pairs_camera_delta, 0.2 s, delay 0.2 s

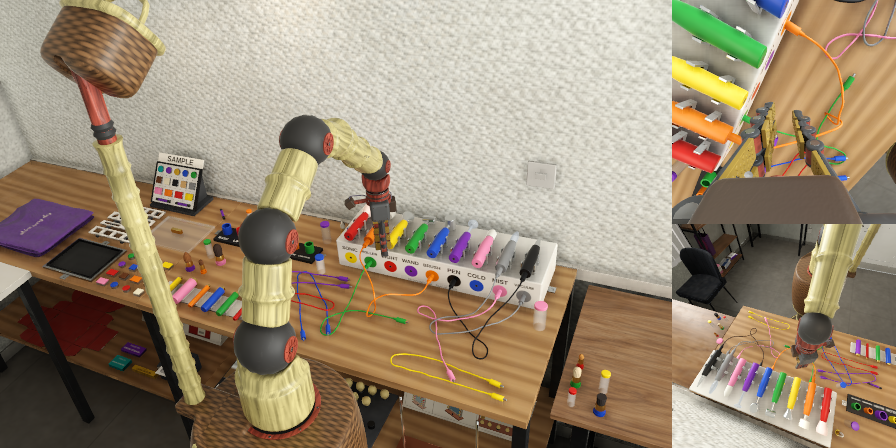R 138 66 1915, 13 81 58, 5 58 -82, 23. Base. Camera 1319, -11 -82 -57

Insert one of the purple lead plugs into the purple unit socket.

position x=-103 y=-14 z=+42 rotation rx=+1.6 ry=+18.1 rz=+14.0
